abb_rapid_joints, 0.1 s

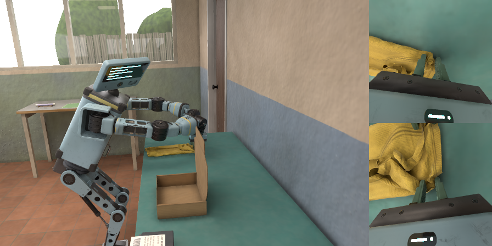R joints 106 3 -75 43 84 -86 -58, 635 -26 17, -10 22 -97, 99 11 -7, 23. L joints 114 17 -95 57 -78 75 -46, 637 97 16, -4 -23 -97, 99 10 -7, 24. Torso joints 368. Base. Camera 400 -1762 693, 9 96 -27, 99 -10 -3
T_ROB_R: MoveAbsJ [106.5,3.0,-74.7,43.2,83.8,-86.4,-57.9], vmax, fine, tool0;
T_ROB_R: g_MoveTo 23.2;
T_ROB_L: MoveAbsJ [114.3,17.0,-95.4,57.3,-78.4,74.5,-46.0], vmax, fine, tool0;
T_ROB_L: g_MoveTo 23.6;
Set_torso [368.0];
Set_base [0.0,0.0,0.0];

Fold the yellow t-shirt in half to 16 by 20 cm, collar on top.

T_ROB_R: MoveAbsJ [106.0,3.4,-74.8,43.9,83.6,-86.1,-57.6], vmax, fine, tool0;
T_ROB_R: g_MoveTo 18.2;
T_ROB_L: MoveAbsJ [114.1,17.4,-95.6,58.2,-78.6,74.0,-45.5], vmax, fine, tool0;
T_ROB_L: g_MoveTo 17.6;
Set_base [0.0,-0.1,0.0];
